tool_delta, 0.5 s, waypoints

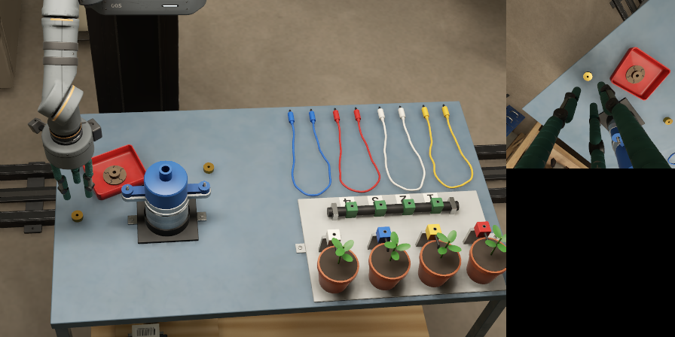R -283 1510 1013, 0 100 0, -17 0 99, 39. Camera 1634, 6 81 58, 100 -7 0

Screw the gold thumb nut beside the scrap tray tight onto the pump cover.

R511500576501500468500
